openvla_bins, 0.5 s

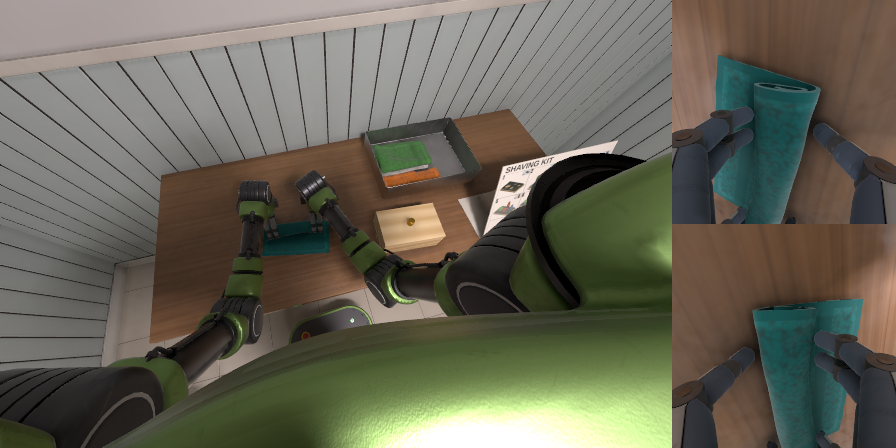R -73 -7 920, 4 69 72, 11 71 -69, 58, tips 0 -38 145, 12 37 147, -12 38 147. L -233 15 911, 7 69 72, -21 -70 68, 58, tips 0 38 146, 12 -38 147, -12 -38 147. Base. Camera 859, 0 -43 -90

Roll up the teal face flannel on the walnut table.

128 130 129 132 128 128 102 128 132 128 128 124 128 128 124 128 129 130 128 132 128 128 81 128 123 127 128 133 127 128 133 127 128 128 128
